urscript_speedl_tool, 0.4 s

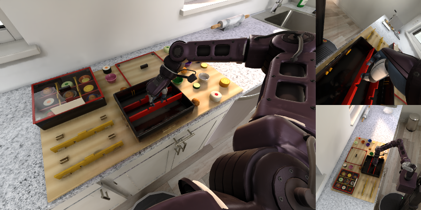R -3 422 345, 0 100 1, -85 1 -53, 15, tips 13 20 105, 12 58 105, 5 38 53, -8 35 48, -17 32 45. Base. Camera 1420, 0 79 62, 100 0 0

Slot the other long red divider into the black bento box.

speedl(in_tool([0.000, 0.000, 0.006, 0.00, 0.00, 0.00]), a=5)
rq_move(254)
set_thumb([0.000, 0.000, 0.000])
set_index([0.000, 0.000, 0.000])
set_middle([0.000, 0.000, 0.000])
set_ring([0.000, 0.000, 0.000])
set_little([0.000, 0.000, 0.000])
set_base([0.000, 0.000, 0.000])
